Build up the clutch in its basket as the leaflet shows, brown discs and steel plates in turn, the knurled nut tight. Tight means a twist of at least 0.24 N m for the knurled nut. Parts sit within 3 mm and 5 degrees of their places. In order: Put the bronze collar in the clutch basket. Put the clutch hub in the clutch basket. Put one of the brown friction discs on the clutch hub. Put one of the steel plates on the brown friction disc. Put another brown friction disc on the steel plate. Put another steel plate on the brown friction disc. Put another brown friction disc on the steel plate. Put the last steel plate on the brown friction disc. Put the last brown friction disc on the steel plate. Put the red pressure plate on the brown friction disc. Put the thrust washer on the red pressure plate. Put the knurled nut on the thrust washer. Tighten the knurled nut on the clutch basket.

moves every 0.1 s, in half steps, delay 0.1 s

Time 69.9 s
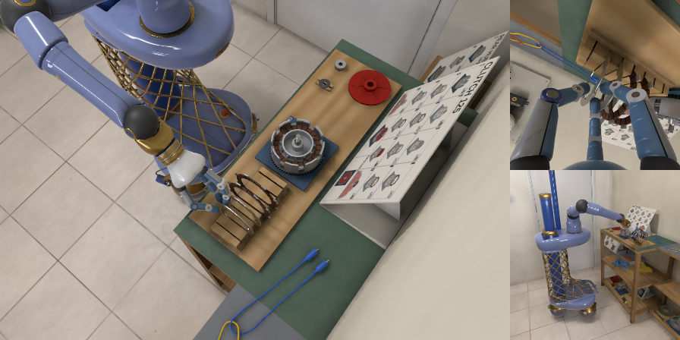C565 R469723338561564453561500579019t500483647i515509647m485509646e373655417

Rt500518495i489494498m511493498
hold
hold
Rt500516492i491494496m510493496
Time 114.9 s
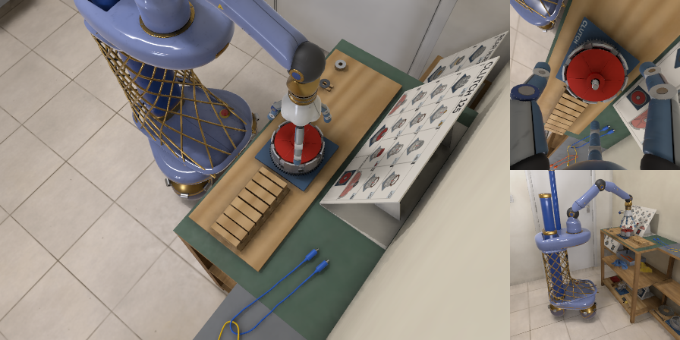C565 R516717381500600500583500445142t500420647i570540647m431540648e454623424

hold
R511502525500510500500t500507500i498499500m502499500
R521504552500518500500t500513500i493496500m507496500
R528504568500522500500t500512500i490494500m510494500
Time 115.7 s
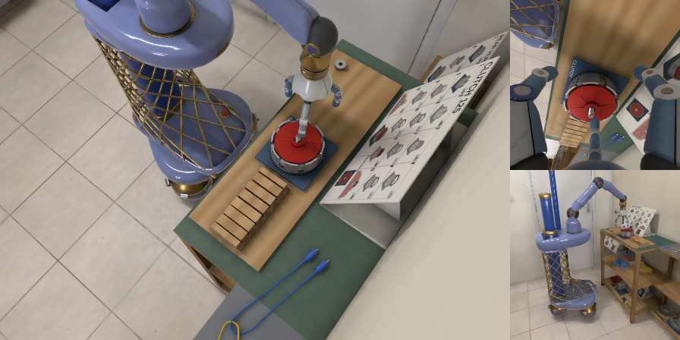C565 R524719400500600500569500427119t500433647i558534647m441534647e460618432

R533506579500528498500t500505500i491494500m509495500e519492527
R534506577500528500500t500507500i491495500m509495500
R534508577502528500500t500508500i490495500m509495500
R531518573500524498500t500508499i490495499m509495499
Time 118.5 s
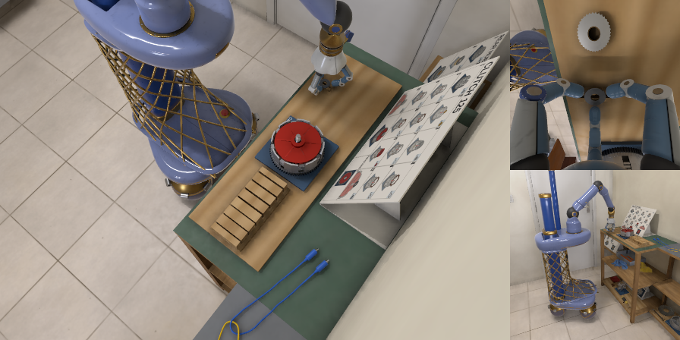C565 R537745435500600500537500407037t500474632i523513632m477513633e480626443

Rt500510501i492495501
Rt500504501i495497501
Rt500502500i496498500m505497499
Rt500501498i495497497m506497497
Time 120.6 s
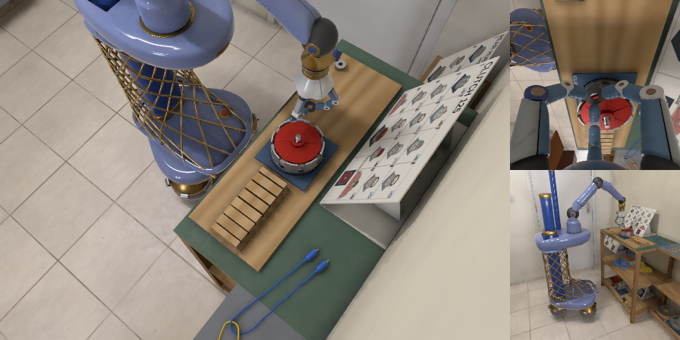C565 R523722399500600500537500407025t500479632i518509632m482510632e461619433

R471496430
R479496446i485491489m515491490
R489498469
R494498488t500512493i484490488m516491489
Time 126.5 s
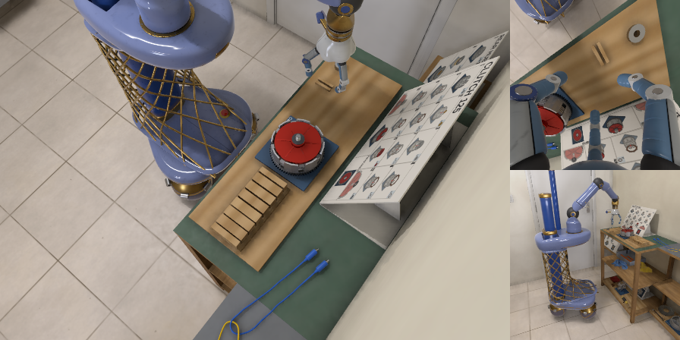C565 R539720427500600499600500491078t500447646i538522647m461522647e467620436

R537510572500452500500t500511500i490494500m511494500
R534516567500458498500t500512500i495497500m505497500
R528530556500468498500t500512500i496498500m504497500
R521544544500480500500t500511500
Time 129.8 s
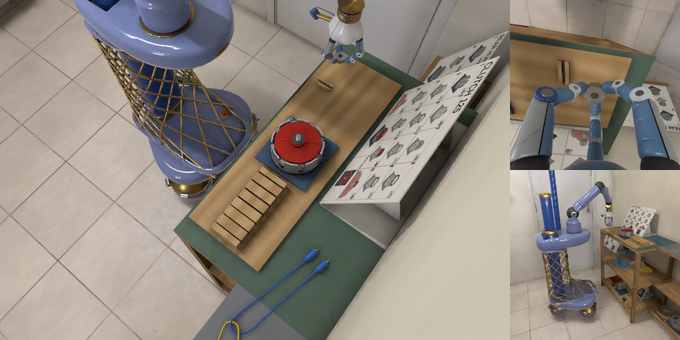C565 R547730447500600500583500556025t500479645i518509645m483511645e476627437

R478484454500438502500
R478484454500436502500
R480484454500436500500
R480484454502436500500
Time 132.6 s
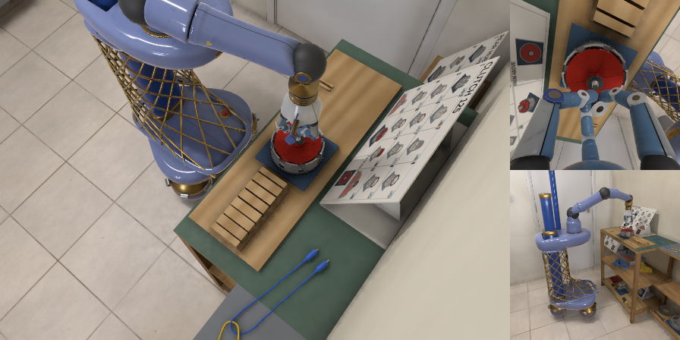C565 R516717381500600500431500573000t500498635i500507637m492489634e441638407

Rt500505500i489486491m519505494
Rt500485511i517502510m493520511
Rt500485509i516503508m492518509
hold
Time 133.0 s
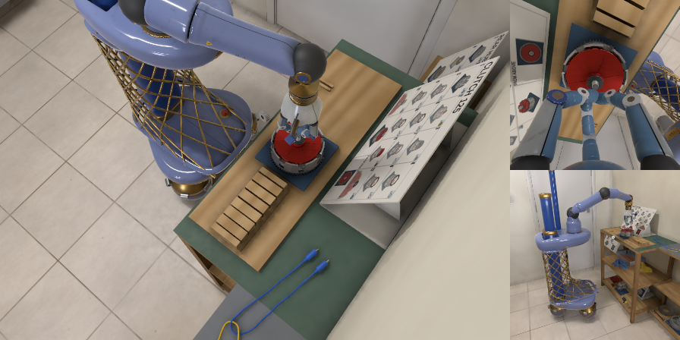C565 R516717381500600500431500573001t500497639i501508640m490490639e441638407

Ri507501503m497509503
Rm499504501
hold
Rt500499500
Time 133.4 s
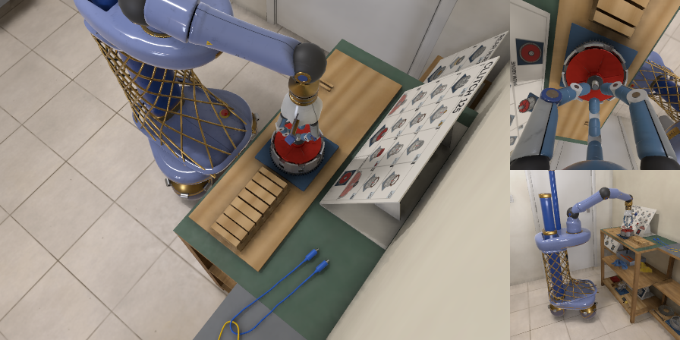C565 R516717381500600500431500573019t500483646i515509647m484508646e441638407

hold
hold
hold
hold
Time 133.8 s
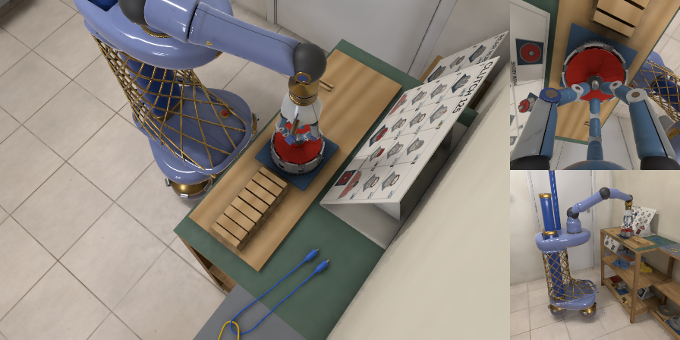C565 R516717381500600500431500573020t500482646i516509647m484509646e441638407

hold
hold
hold
R498474500500502498500t500494500i505503499m495503500
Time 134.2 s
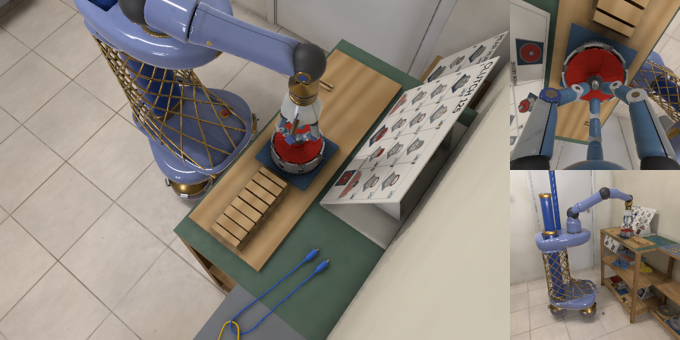C565 R516717381500600500431500573020t500482646i516509647m484509646e441638407

R496448501500508498500t500489500i510505499m491505500
R487444503498526498500i509505500m491505500
R478454505499548496500
R474466506499558494500
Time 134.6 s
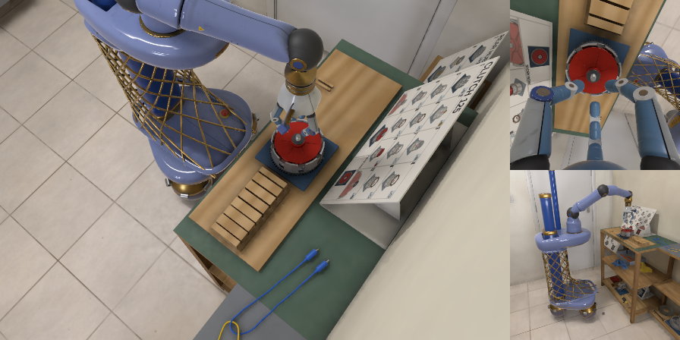C565 R514707382502600499443502582039t500472646i524513646m476513646e439633410

R472474506500560492500e466466521
R472478508500562492500e466468523
R472480508502562492500e471464528
R473480508502562492500e474464531
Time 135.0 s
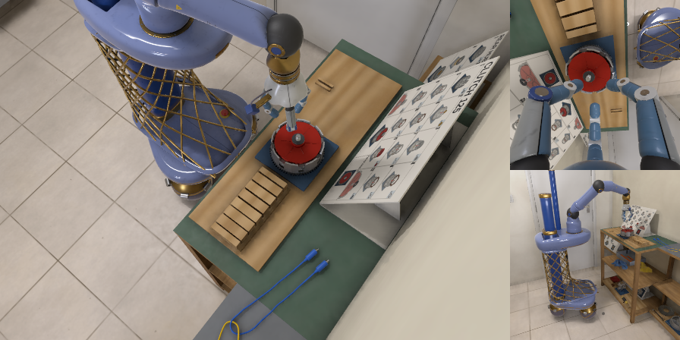C565 R508702383507600497487504599042t500471646i525514647m475514646e431624415

R474480506504560491500e474466533
R472478506504560491500e476466535
R470478507504560491500e479466538
R472480508506560491500
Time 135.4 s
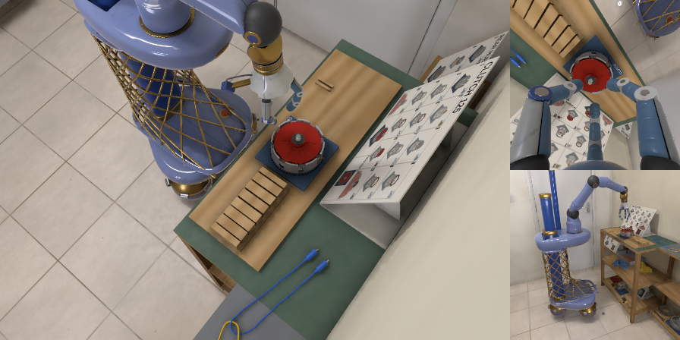C565 R501696385513599494540500592042t500471646i525514647m475514646e424614426

R472480506507560489500
R472480506507560489500
R472480508509560490500
R472480508509560490500
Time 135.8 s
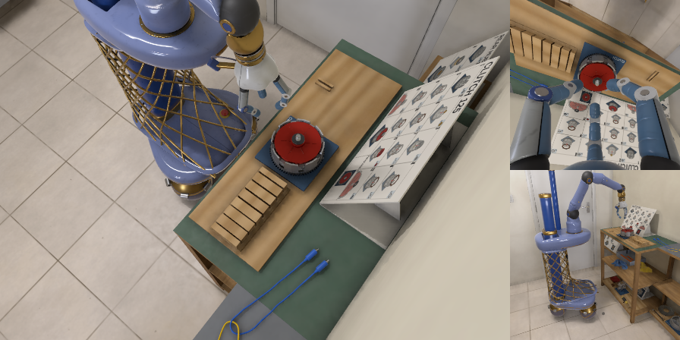C565 R496693386517598492573493568042t500471646i525514647m475514646e422609433

R472478508509560488500
R472478506511558488500
R472480506511558488500
R472480508511560488500
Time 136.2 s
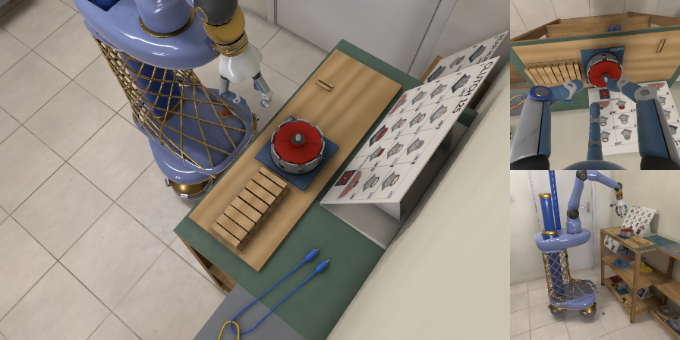C565 R490688387522597490595481526042t500471646i525514647m475514646e420603445

R473480508513558489500
R474480506513556487500
R476482505513552487500
R480486506510542490500
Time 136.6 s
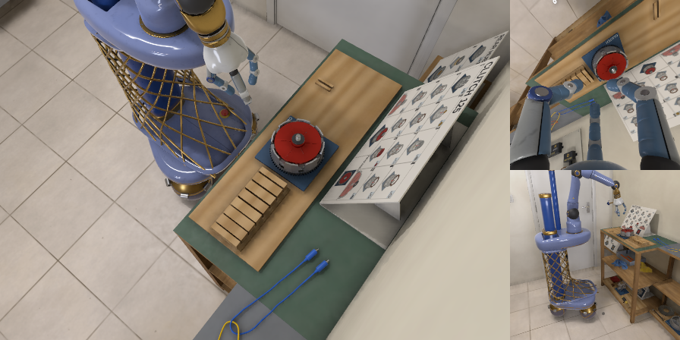C565 R483684389527595488592471475042t500471646i525514647m475514646e423597460

R487490505508528494500
R491494502505514497500
hold
hold
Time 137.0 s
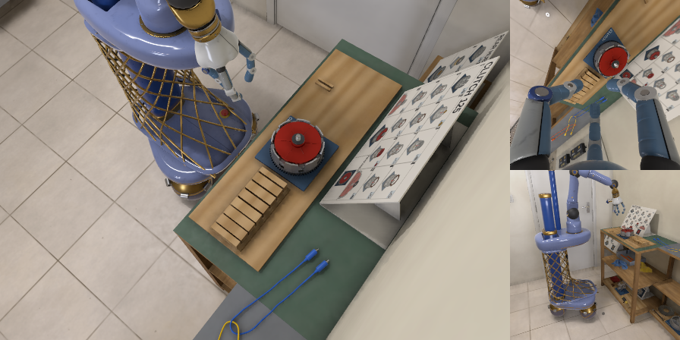C565 R482682390529595488587469462042t500471646i525514647m475514646e424597464

hold
hold
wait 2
B500503500
B499510500
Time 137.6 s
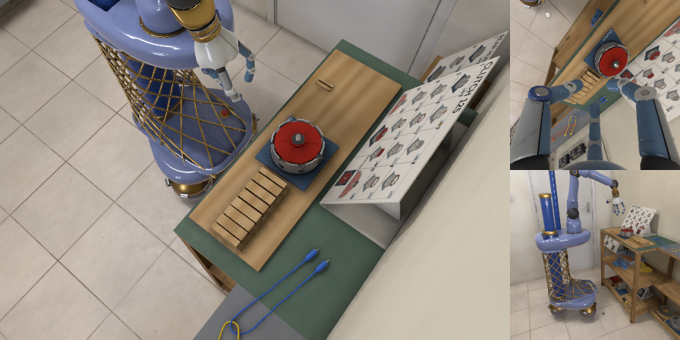C565 R482682390529595488587469462042t500471646i525514647m475514646e424597463

B498520500
B498530500
B497537500
B496540500
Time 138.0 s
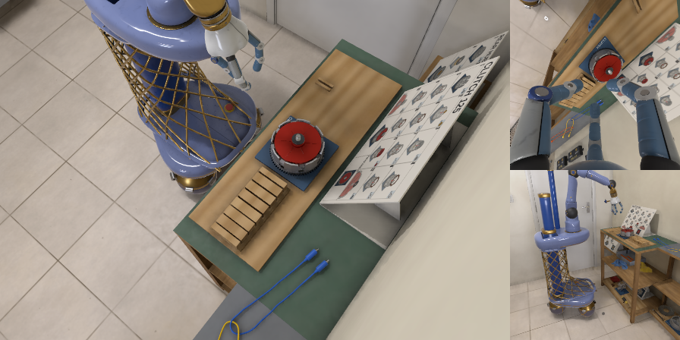C565 R488682398529595488587469462042t500471646i525514647m475514646e429597470

B496542500
B497541500
B498536500
B498528500
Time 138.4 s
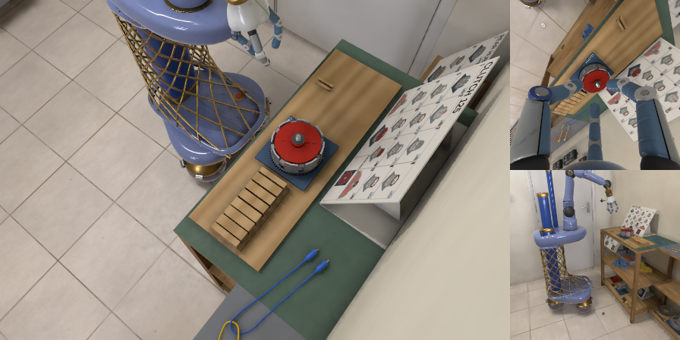C565 R499682415528595488587469463042t500471646i525514647m475514646e441597489

B498519500
B499509500
hold
hold
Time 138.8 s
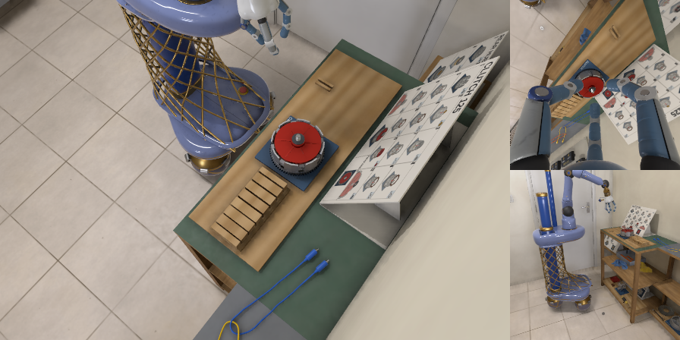C565 R501682419528595488587469463042t500471646i525514647m475514646e444597493

hold
hold
hold
R474514496501500504500t500498500i502501500m498501500
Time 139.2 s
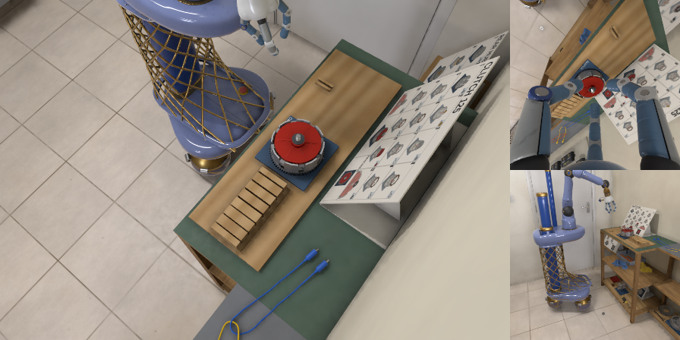C565 R501682419529595488587469462042t500471646i525514647m475514646e444597493

R448528494503500507500
R428540492504500509500m499501500
R414546489505500513500
R409550487507500514500
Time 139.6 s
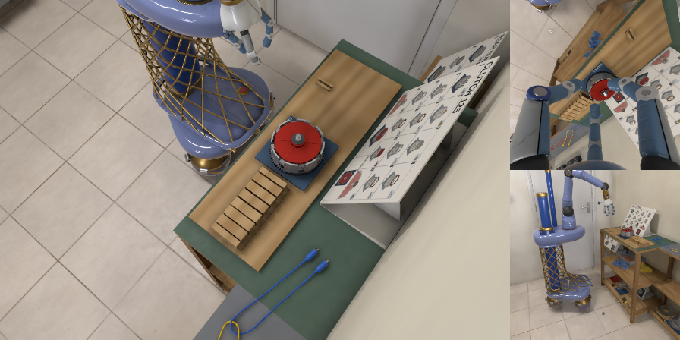C565 R486691417522597491589476462046t500469646i527515647m473515646e441597490

R408552489507500514500
R410552490505500515500
R410556490505502515500
R414562489505502513500
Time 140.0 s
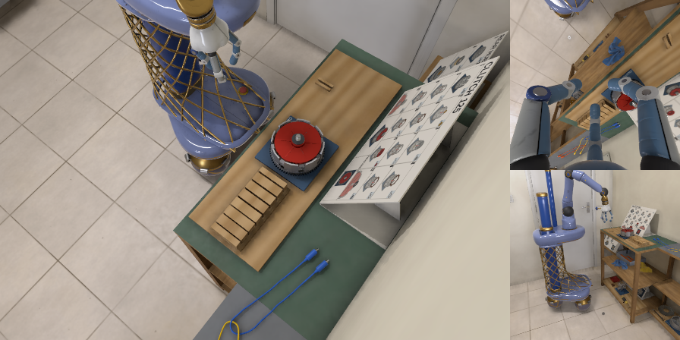C565 R468701415513599495591486461046t500469646i527515647m473516646e436599486

R421568488505500513500
R428578490503500513500e462526450
R438584492502500511500
R446590492502500509500
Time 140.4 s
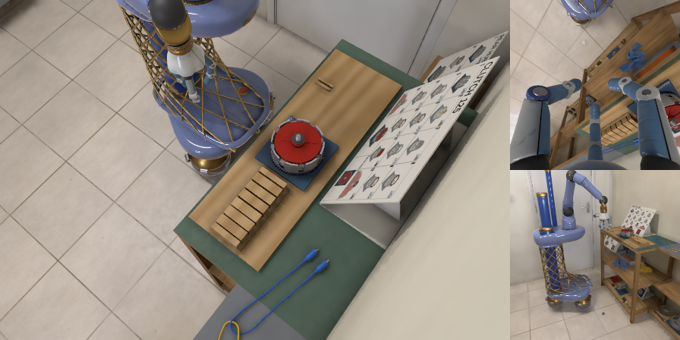C565 R451717413505600499592495460046t500469646i527515647m473516646e428604475

R455596492502500509500
R467600492
R475602494499500504500
R483604494499500504500
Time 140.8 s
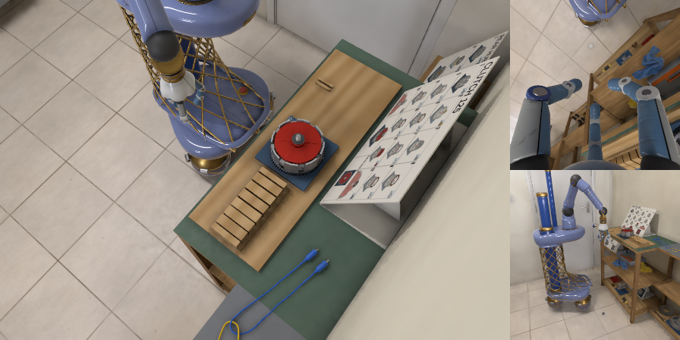C565 R442739411501600501592499460046t500469646i527515647m473516646e422613462

R491604494
R495606497
R495606497
R495606495e520574439
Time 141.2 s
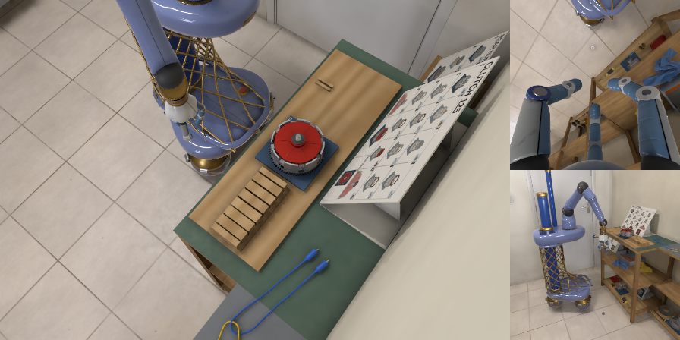C565 R439763410501600501592500460046t500469646i527515647m473516646e422627446

R495606495498500502500e523578444
R495604497e528582449
R495606497e529586453
R495604495e528590459
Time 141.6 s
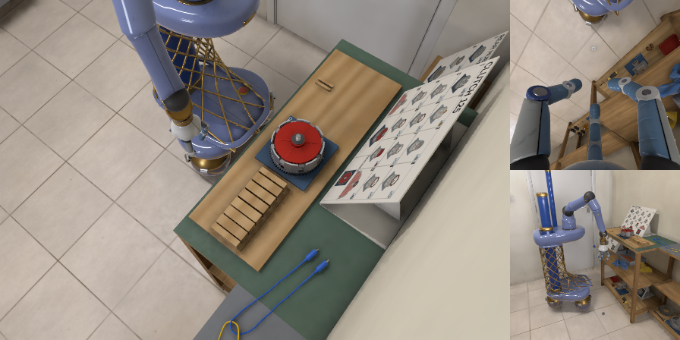C565 R438789409501600501592500460046t500469646i527515647m473516646e427650431

R495606495e526594465
R497606495e525596473
R495606495498500502500e515602481
R495602495e513598489
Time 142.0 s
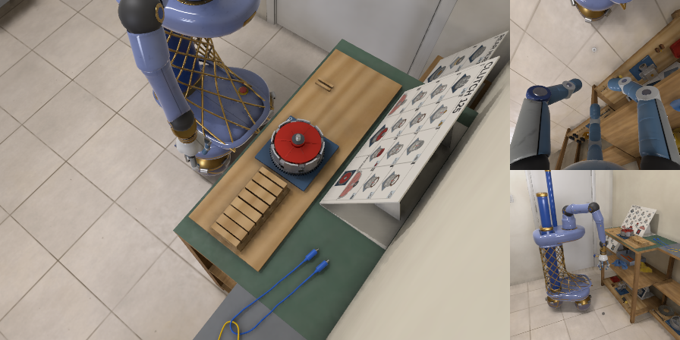C565 R437810409500600501592500460046t500469646i527515647m473516646e429666426

R495598497
R497580497
R499554496
R501528496
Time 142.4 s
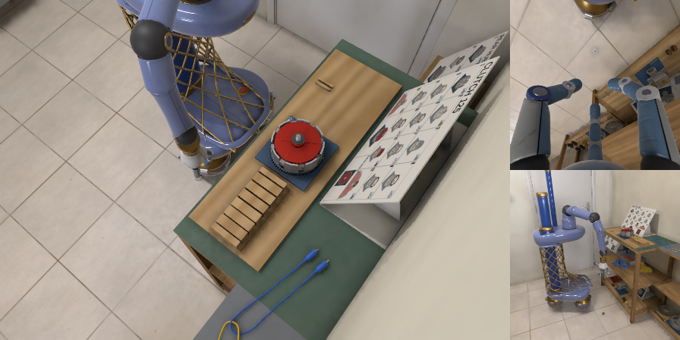C565 R435829408500600501592500460046t500469646i527515647m473516646e429687426

R500508498
hold
hold
hold
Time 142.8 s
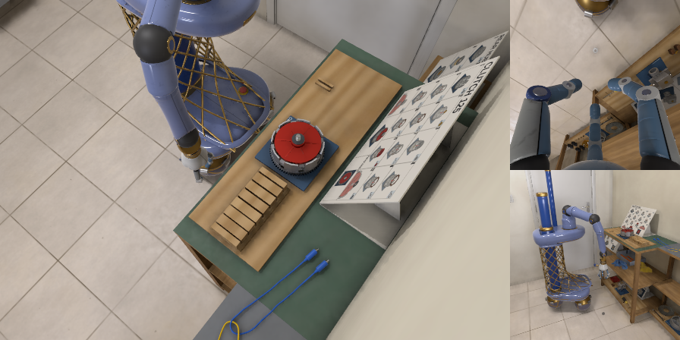C565 R435832408500600500592500460046t500469646i527515647m473516646e430690426

R500502500e498502500
R500506500
R500510500e500512500
R500518500e500518500
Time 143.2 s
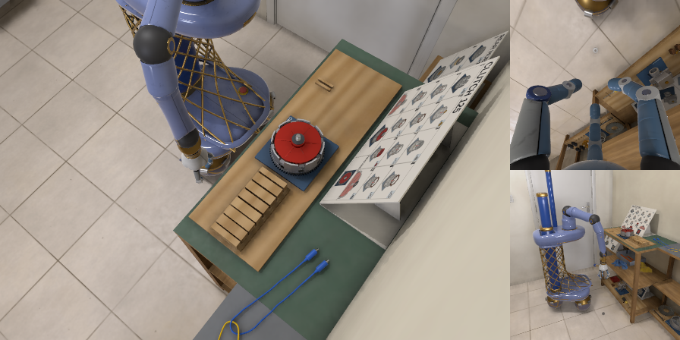C565 R435833408500600500592500460046t500469646i527515647m473516646e430691426

R500526500e500526500
R500530500e500530500
R500536500e500536500
R500542500e500542500
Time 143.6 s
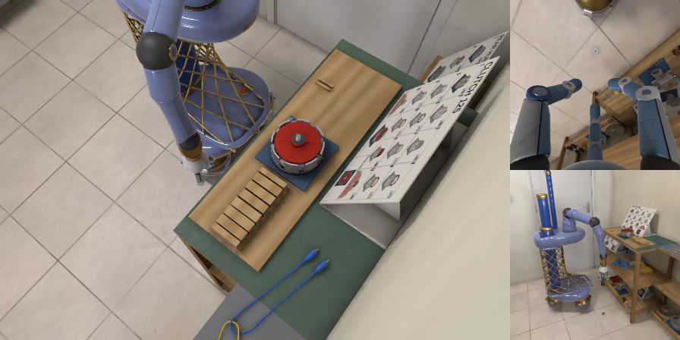C565 R435839408500600500592500460046t500469646i527515647m473516646e430697426

R500546500e500546500
R500550500e500552502
R500542500e502544500
R500534500e500534500
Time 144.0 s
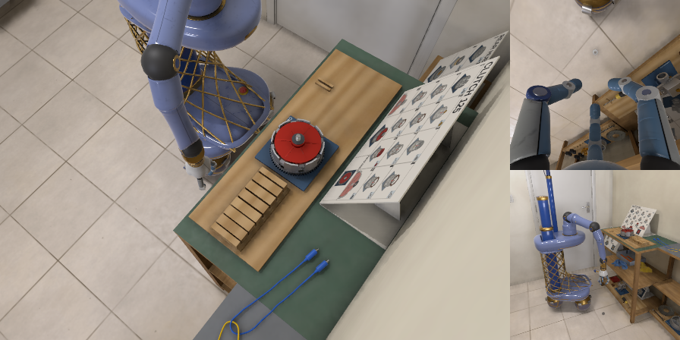C565 R435850408500600500592500460046t500469646i527515647m473516646e429707426

R500534500e500534500
R500532500e500532500
R500532500e500532500
R500534500e500534500
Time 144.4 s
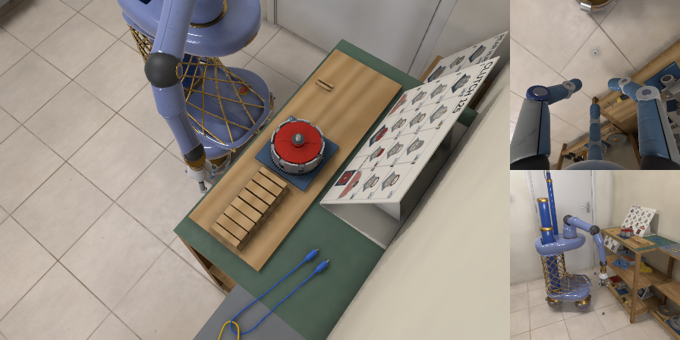C565 R436857408500600500592500460046t500469646i527515647m473516646e429715426

R500534500e500534500
R500534500e500534500
R500534500e500534500
R500536500e500536500
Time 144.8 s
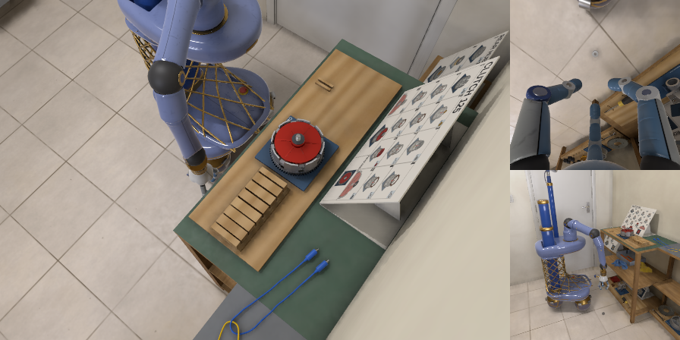C565 R435865408500600500592500460046t500469646i527515647m473516646e429723426

R500536500e500536500
R500538500e500538500
R500538500e500538500
R500538500e500536500
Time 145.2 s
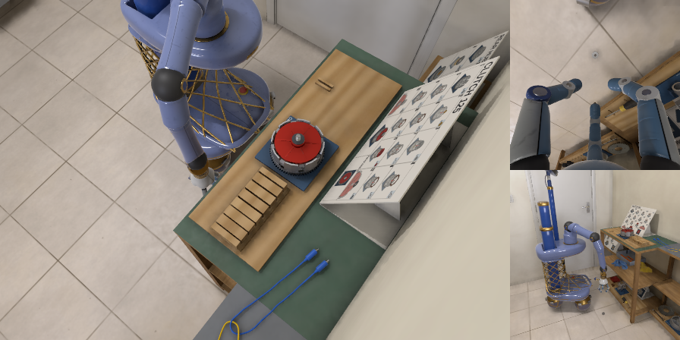C565 R436875408500600500592500460046t500469646i527515647m473516646e429733426

R500536500e502536498
R500540500e500540500
R500540500e500542500
R500538500e500538500
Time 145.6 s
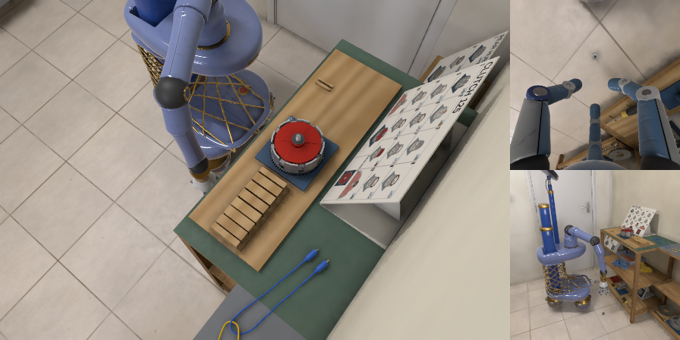C565 R436883408500600500592500460046t500469646i527515647m473516646e429740426

R500538500e500538500
R500538500e500538500
R500540500e500542500
R500540500e500540500
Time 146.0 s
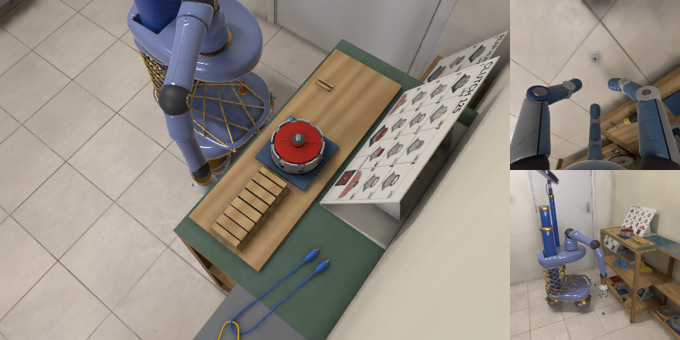C565 R436891408500600500592500460046t500469646i527515647m473516646e429749426

R500542500e500542500
R500542500e500542500
R500542500e500542500
R500540500e502540500
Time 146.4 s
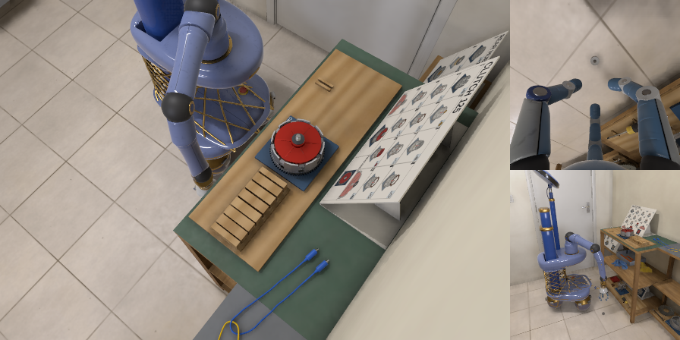C565 R436901408500600500592500460046t500469646i527515647m473516646e429758426

R500534500e500534500
R500534500e500534500
R500536500e500536500
R500536500e500536500
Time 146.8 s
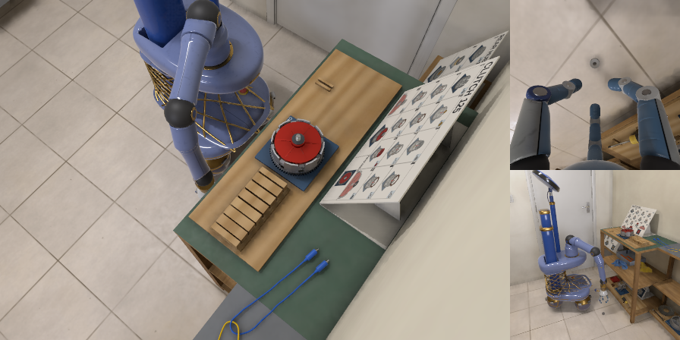C565 R436910408500600500592500460046t500469646i527515647m473516646e429769426

R500538500e500538500
R500540500e502540500
R500532500e500532500
R500530500e498530500
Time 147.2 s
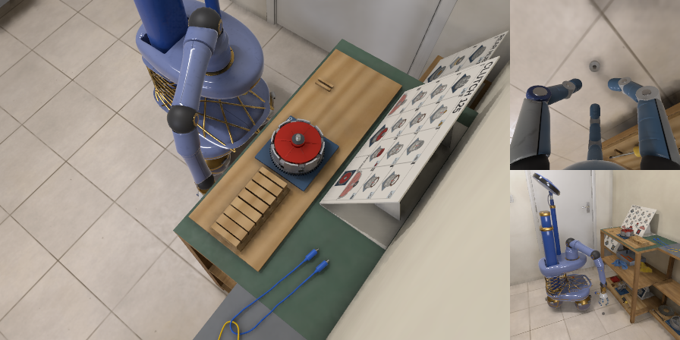C565 R436917408500600500592500460046t500469646i527515647m473516646e429775426

R500536500e500536500
R500536500e500536500
R500536500e500534500
R500534500e502534498
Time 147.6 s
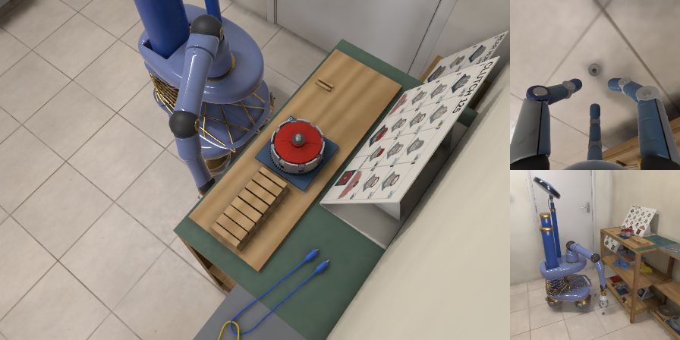C565 R436925408500600500592500460046t500469646i527515647m473516646e429783426

R500526500e500526498
R500520500e500522498
R500516500
R500510500
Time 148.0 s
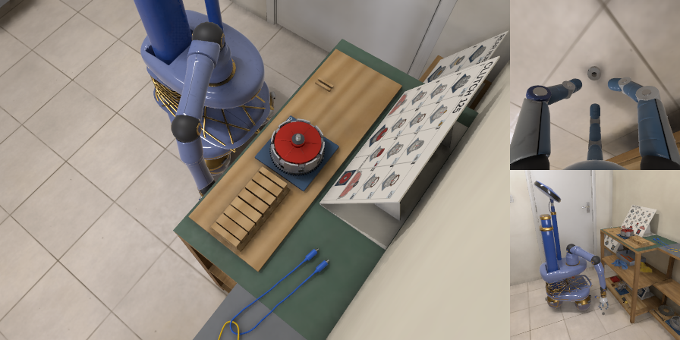C565 R436931408500600500592500460046t500469646i527515647m473516646e430789426

hold
hold
hold
R500522500
R498546502
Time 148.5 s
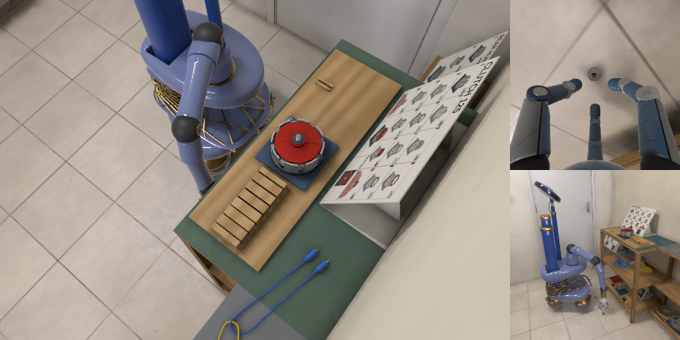C565 R436932408500600500592500460046t500469646i527515647m473516646e429790426

R498558502
R498562500
R498554500
R498544502
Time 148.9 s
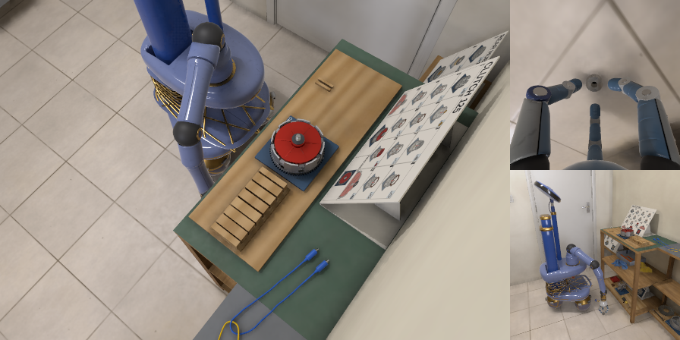C565 R435944408500600501592500460046t500469646i527515647m473516646e428803429

R500534500
R500524500
R500514502
Ri499501501
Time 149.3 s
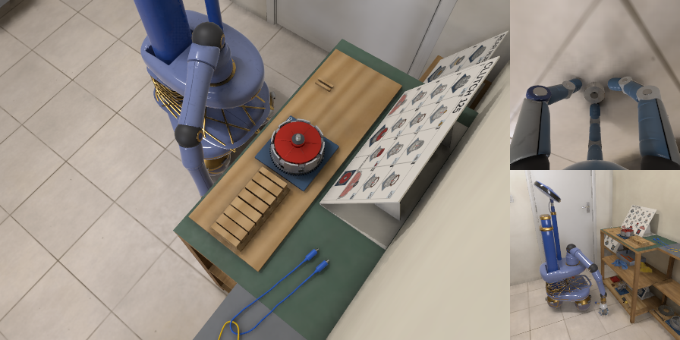C565 R435950408500600500592500460046t500469646i528515646m474515646e427811432

hold
Rt500503499i495499499m504498499
Rt500507499i490496498m509495498
Rt500509497i488494496m511494496
Rt500510497i486493496m513493496
